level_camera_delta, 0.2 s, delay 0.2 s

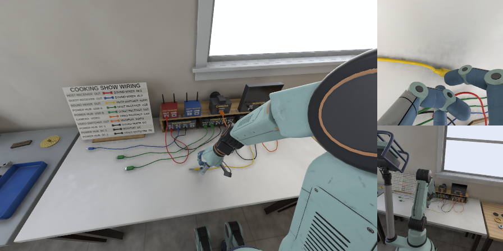R 65 574 286, -39 92 -2, -92 -39 -4, 22, tips 0 28 103, 12 8 133, -13 8 133. Base. Head -8 45. Camera 596, 0 71 71, 100 0 0

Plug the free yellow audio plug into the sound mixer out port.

R502503500500500500499t500501499i501500500m500500500 B500500500 E500500
